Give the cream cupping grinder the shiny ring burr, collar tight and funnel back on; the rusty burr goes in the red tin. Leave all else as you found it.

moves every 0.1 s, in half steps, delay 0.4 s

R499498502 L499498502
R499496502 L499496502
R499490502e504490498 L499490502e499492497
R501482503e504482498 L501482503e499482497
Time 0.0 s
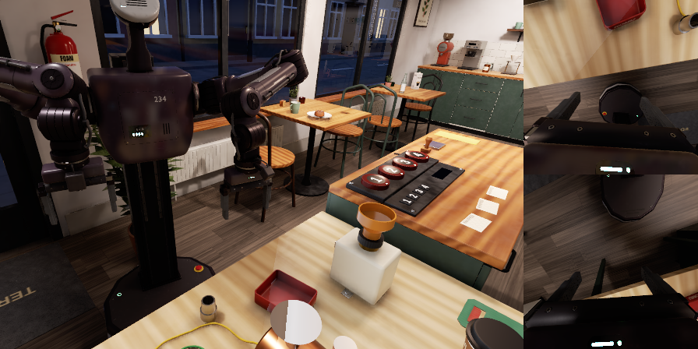C526 R403605398500600500587500549110e331521409 L494616427500600500413500451110e521530493

R501474503e504474498 L500474504e499474497
R498466503e504466498 L498466503e500468496
R499458502e504458498 L499458502e499462494
R499452502e504456500 L499452502e498458496
R499448502e504458500 L499448502e497458498
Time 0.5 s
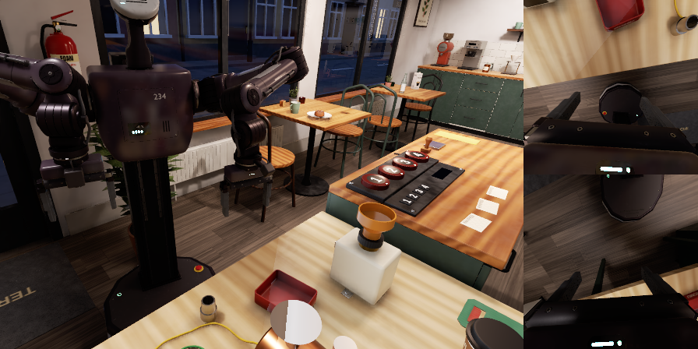C526 R403602398500600500587500549110e331519409 L494614427500600500413500451110e521527493

R501452503e503460499 L499454502e499460497
R501458503e504460498 L501460503e499462497
R499462502e504460498 L501460503e499462497
R499464502e505460496 L499462502e499462494
R500458504e504458498 L499456502e499460494
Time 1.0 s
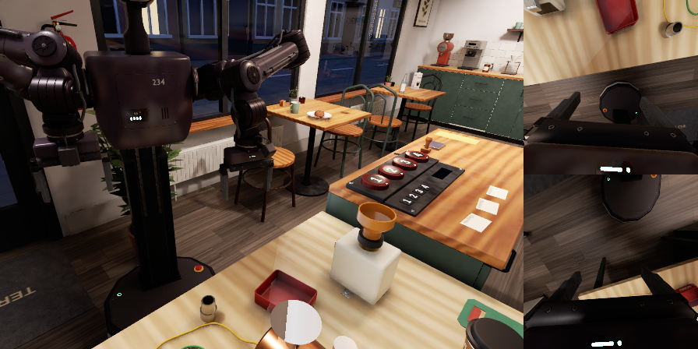C526 R403589398500600500587500549110e330508409 L494601427500600500413500451110e521517494

R500458504e504458498 L499458502e498460496
R499456502e504460498 L499458502e498460496
R499458502e504460498 L498460503e498462496
R499462502e504460498 L499460502e498462496
R499462502e505462496 L501462503e499462494
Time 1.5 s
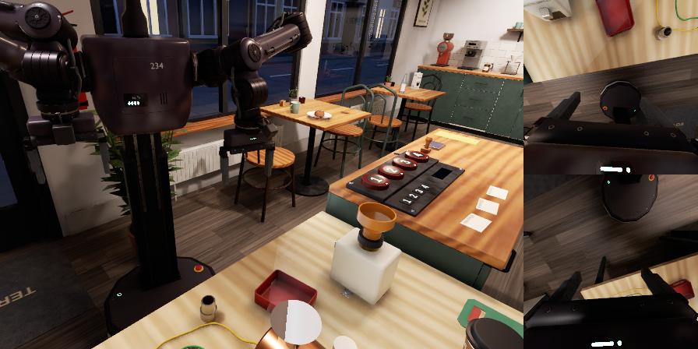C526 R403578398500600500587500549110e331497409 L494590426500600500413500451110e521505494

R501458503e505460496 L501460503e500460496
R500456504e506456499 L499456502e499460497
R498458503e506458499 L498458503e498460496
R499458502e504460498 L498458503e498460496
R499458502e506460499 L499458502e499462494
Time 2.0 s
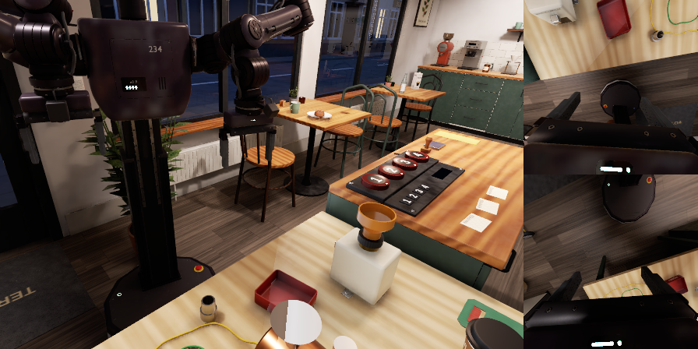C526 R403567398500600500587500549110e330486409 L494579427500600500413500451110e521494494

R499462502e506460499 L499460502e499462494
R501462503e507460497 L501462503e499462494
R500458504e505460496 L501460503e499462497
R498456503e504460498 L501458503e499460497
R498460503e504460498 L498458503e499460494
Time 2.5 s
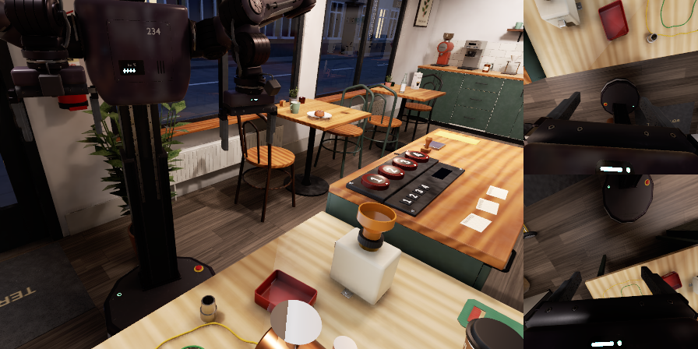C526 R403555398500600500587500549110e330474409 L494567426500600500413500451110e521483494

R499460502e506458499 L498458503e499460494
R501460503e507458497 L499460502e499462494
R501460503e507460497 L499460502e499462494
R499464502e505462496 L501464503e499462494
R499472502e506464494 L500474504e500466493
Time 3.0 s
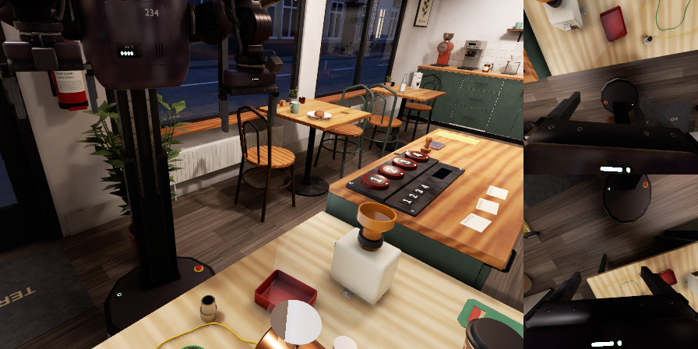C526 R403544398500600500587500549110e330463409 L494556427500600500413500451110e521472494

R500482504e505476496 L498482503e499478494
R498490503e506490499
hold
L501496503
R501498503
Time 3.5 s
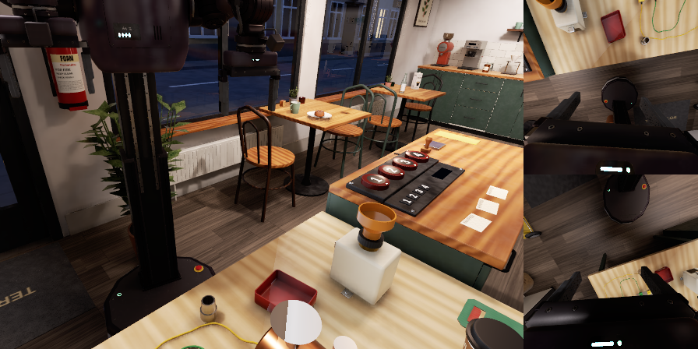C526 R403535398500600500587500549110e331452409 L494547427500600500413500451110e521461493

hold
hold
B502501504
B508505514
B515509529
B522514542
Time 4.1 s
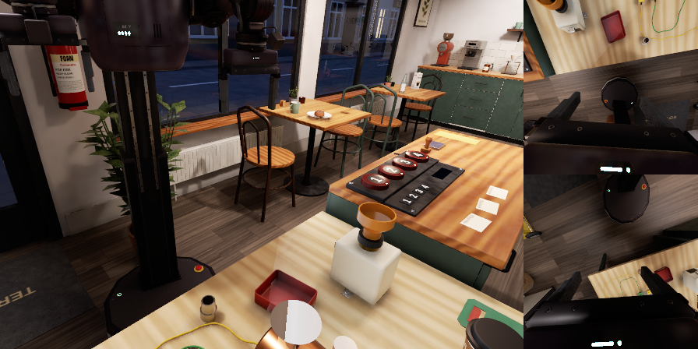C526 R403535398500600500587500549110e331451409 L494547426500600500413500451110e521460493

B527518553
B532521562
B534523569
L496496507 B535525571
B535525571
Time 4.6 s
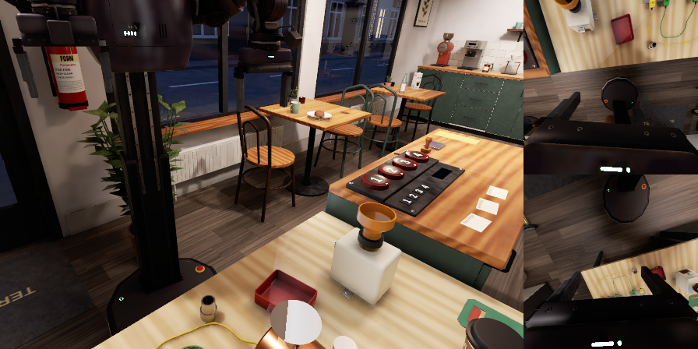C526 R417535395501600500583499556110e346451400 L505546431501600500417501444110e528460500

B534523567
B531520562
B527518553
B521514542
B515510530
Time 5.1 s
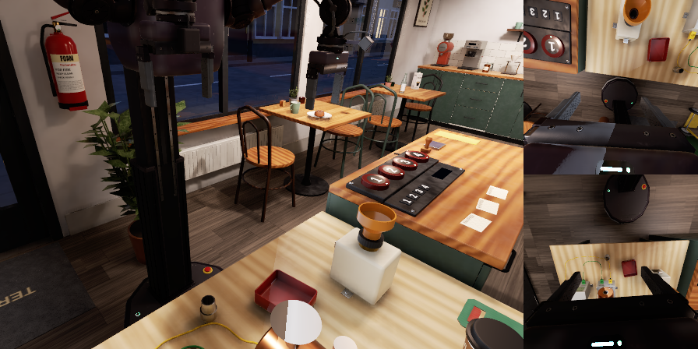C526 R469535394500600500566500575110e396451381 L544547452500600500434500425110e547460525

B508505516
hold
hold
hold
hold
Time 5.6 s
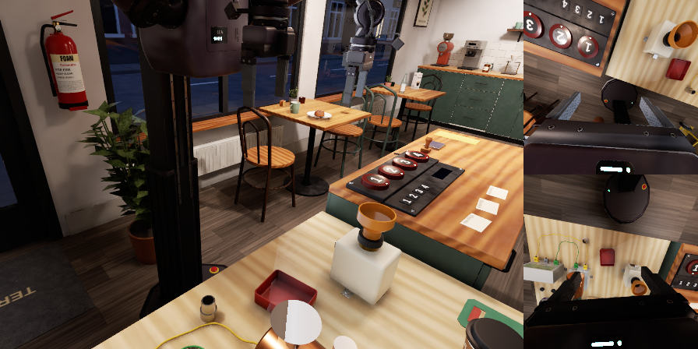C526 R504535403499600500550500586110e435451375 L568547474499600500450500414110e557460545

hold
hold
hold
hold
hold
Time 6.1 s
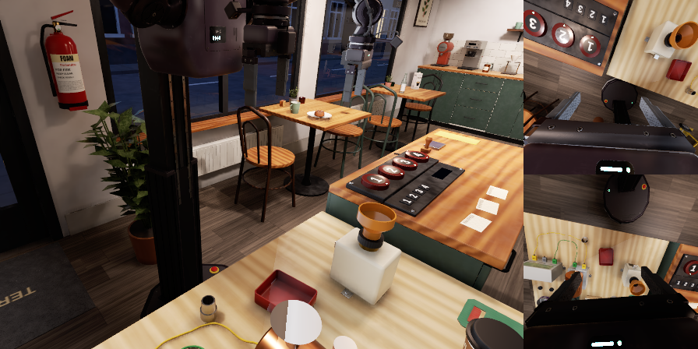C526 R503535403500600500550500587110e436451375 L567546474500600500450500413110e557460546

hold
R501512494 L497506489e500494481
R510528487 L501516475499502497500e501496468
R518550478 L504528451497504493500e507508450
R524570468 L503540429495504492500e509516435
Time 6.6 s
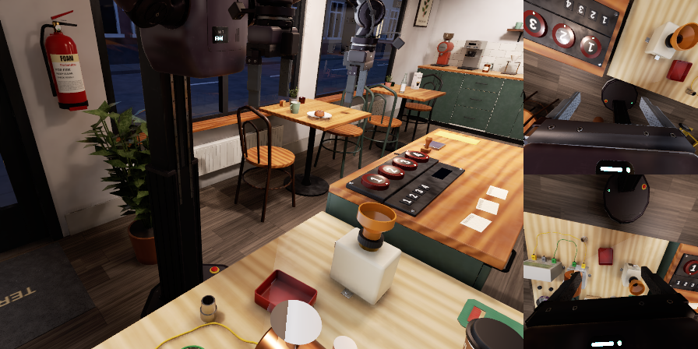C526 R505535403500600500550500587110e437451375 L568546474500600500450500413110e557460546

R527582460 L503548415494506491500e508524423
R528588458e539550482 L503550411491506488500e503526419
R528588458e539566479 L503548411491508485500
R527588460e537566483 L503548411491508485500
R529588461e534566486 L503550411490508487500
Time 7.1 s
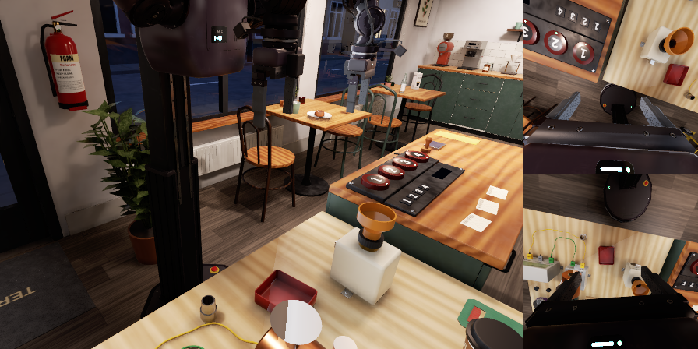C526 R509545398500600500550500587110e441455374 L569553464503600498448500414110e558461536

R530588462e537562493 L505550412488508485500
R530588462498502499500e537564497 L505550412488508485500
R529584464498508499500e539562501 L505550412488508485500e484568434
R523572470498518499500e536550506 L505548412490508487500e484588441
R520558475499530497500e532538508 L506550414490508487500e472582438
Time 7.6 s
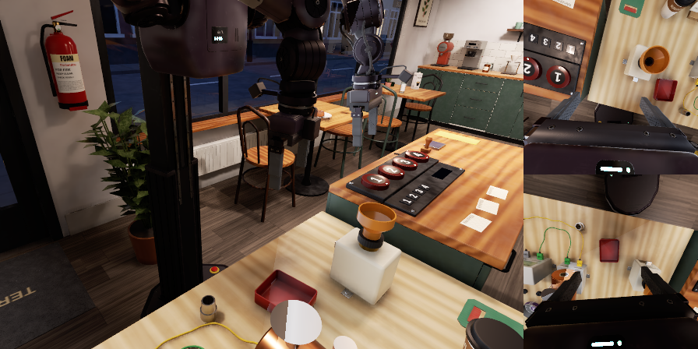C526 R517571386500600501550500587110e451471369 L570567438515598490442501418110e557469514

R516548482499534497500 L505546419490506489500e461564434
R512540484500536500500 L503538427492506490500
R511536486500536500500 L501528449494504494500e462552455
R511536486498536499500e518544509 L502516471
R512538488498536499500e515550509 L504508490497500498500
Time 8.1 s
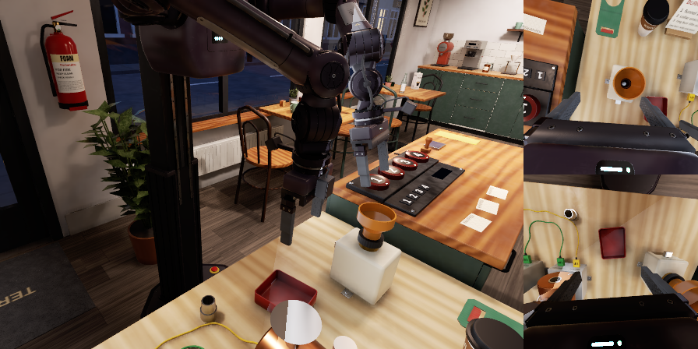C526 R524593376500600500561500579110e460485370 L572582412526594479436500423110e552486496

R513540487500536500500e524544515
R515544483500534500500e530536521
R515548483498528499500e529546522
R511542486498518499500e520548521
R504530490500508500500
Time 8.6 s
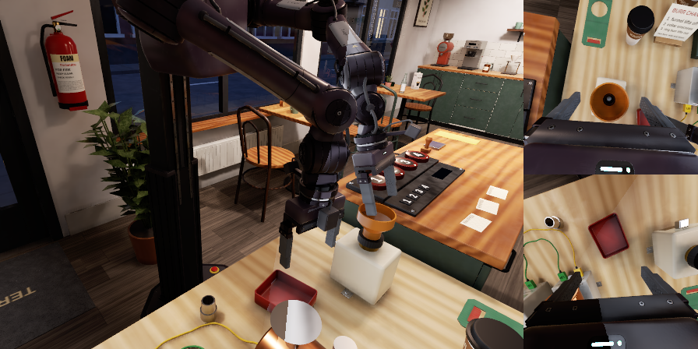C526 R528605371500600500585500553110e464496371 L572589399529592474434500425110e543496486

R501514498
hold
R499496506498500499500
R498496503
hold
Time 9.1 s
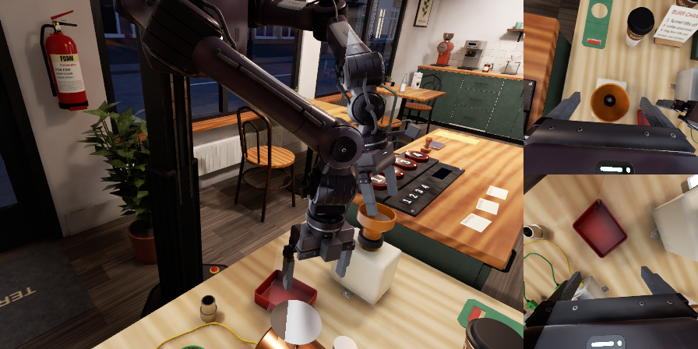C526 R532617366499600500594500533110e469506376 L572589399530592474434500425110e544496486

hold
hold
R497496505 L497498505
L498496508
hold
hold
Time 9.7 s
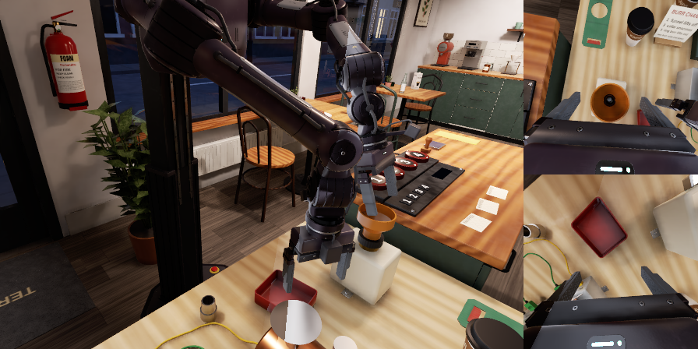C526 R532617366500600500594500533110e470506376 L572589399530592474434500425110e544496486

L497498505
hold
L498504503
L498516503
L496534502
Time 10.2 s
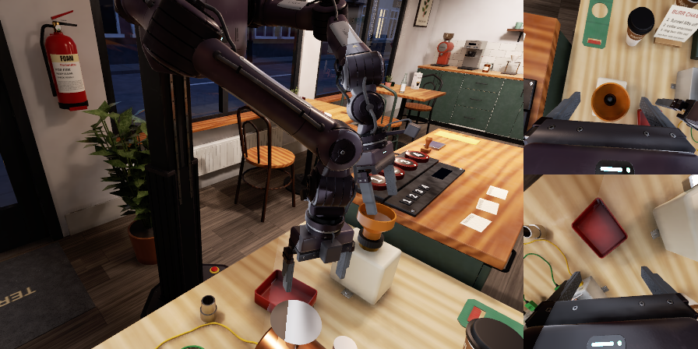C526 R532617366500600500594500533110e469506376 L572589399530592474434500425110e544496487

L499552502e478552486
L500556504
L497546505
R498496503 L498524503
L499508506
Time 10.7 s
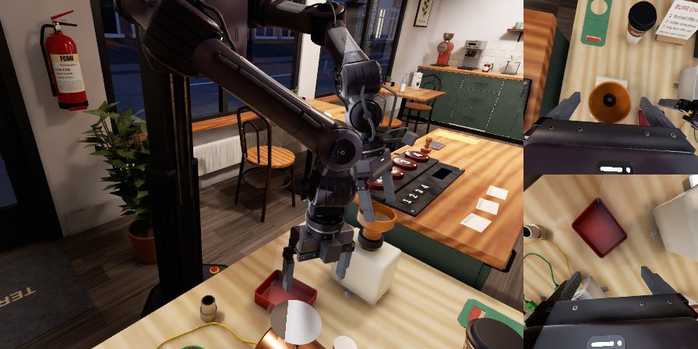C526 R532617366500600500594500533110e469506376 L572595399529592474434500425110e543499486

hold
hold
hold
hold
L498498503500500500469
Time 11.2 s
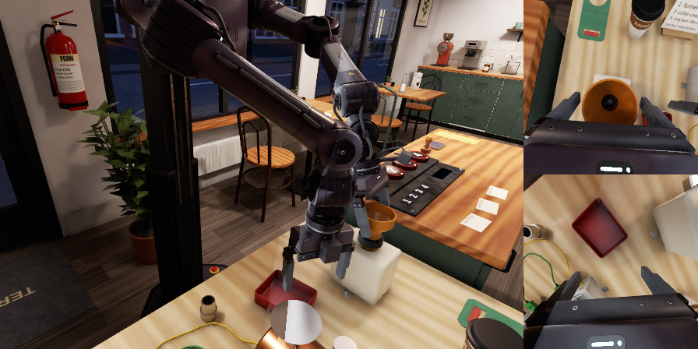C526 R532617366500600500594500533110e469506376 L572604399529592474434500425110e540507484

hold
hold
hold
L499498506
hold
hold
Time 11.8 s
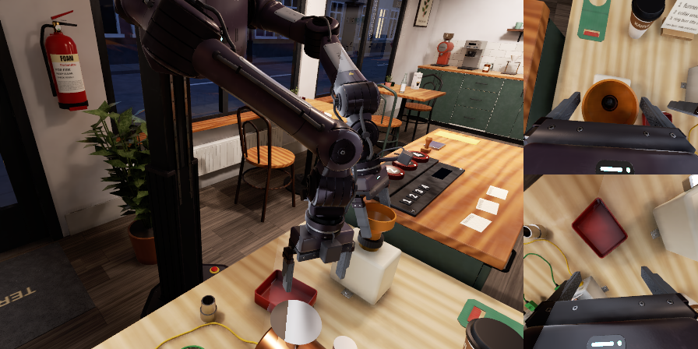C526 R532617366500600500594500533110e469506376 L572604399530592474434500425110e539507484

hold
L497496505500500500493
L497486505500500500504
L499472506
L500464512
R500496504500502500500 L500466519
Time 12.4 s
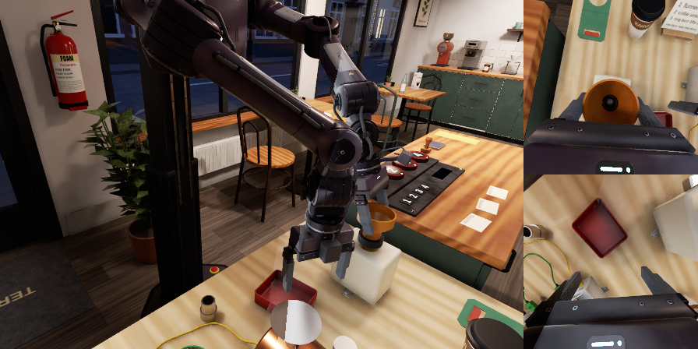C526 R532617366500600500594500533110e469506376 L572604399530592474434500425084e539507484

R505494510500504500500 L502474543
R513490517500508500500 L504484573e552480560
R524484526500518500500 L507492596e555478574
R533480534500528500500e525516520 L507498607e548480586
R537480539500532500500e525528525 L507500610e540486588
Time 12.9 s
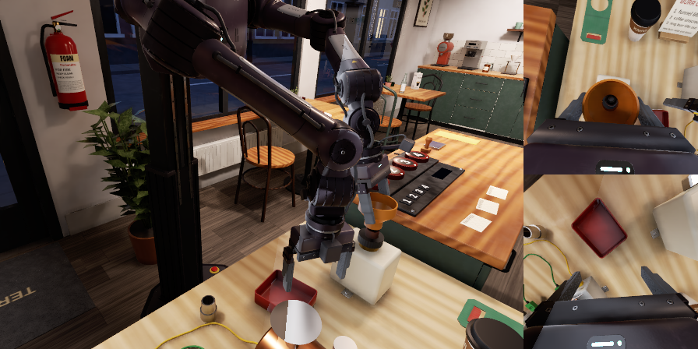C526 R532617366500600500595500532110e469506376 L572597401530592474434500425084e544503487

R536480536498534499500e520546529 L506502609e535488587
R534480533498534499500e514560534 L504504604e528490585
R526484530500532500500e514566542 L505504599e520492583
R526486530501532498500e518564547 L506504593e514492577
R529486529501532498500e523558554 L505506588e509494573
